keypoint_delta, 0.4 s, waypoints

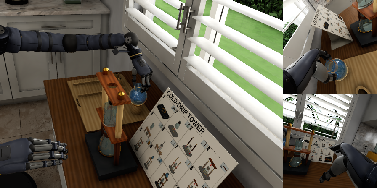R -199 522 469, 48 73 49, 82 -57 5, 96, tips 15 -12 123, 21 106 124, 4 106 125, -13 107 122, -28 104 102. L 54 642 1044, 0 100 1, -66 0 75, 47, tips 15 -14 125, 24 -77 126, 7 -75 126, -10 -40 66, -22 -39 60. Base. Camera 1562, 6 55 84, 99 -10 0

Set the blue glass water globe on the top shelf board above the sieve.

R501499501498500499499502499 L500500501513500483487499513t500496499i500508500m500504499r500500500l501501498 B500500500
